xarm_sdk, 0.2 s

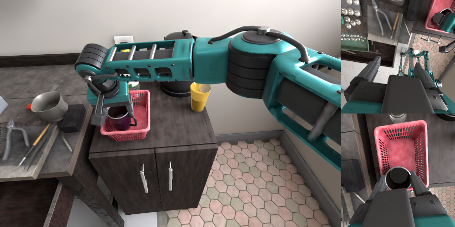R 511 117 106, 30 2 -95, 7 -100 0, 65. L 344 299 301, 0 0 -100, 0 -100 0, 94. Camera 120 -7 487, 69 -6 -72, -9 -100 0
right.set_servo_cartesian([510.7, 117.5, 106.1, 179.9, -17.3, 3.9])
right.set_gripper_position(588)
left.set_servo_cartesian([343.9, 298.8, 300.6, -180.0, 0.0, 0.0])
left.set_gripper_position(850)

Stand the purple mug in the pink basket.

right.set_servo_cartesian([509.8, 118.5, 83.1, 179.9, -17.4, 3.9])
right.set_gripper_position(502)
left.set_servo_cartesian([343.8, 298.9, 300.6, -180.0, 0.0, 0.0])
